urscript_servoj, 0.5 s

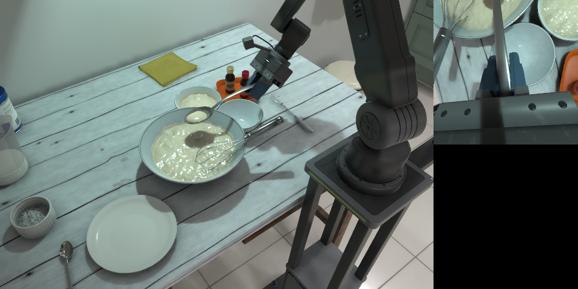R joints 13 34 112 54 58 46, 365 15 895, 4 69 -72, 99 -13 -7, 14. Camera -240 541 1506, 58 -39 -71, -57 -82 -1
servoj([0.2269, 0.5969, 1.9515, 0.9401, 1.0069, 0.8110])
rq_move(217)

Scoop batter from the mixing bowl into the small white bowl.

servoj([0.4433, 0.5270, 1.9043, 0.7643, 1.1309, 0.9006])
rq_move(255)
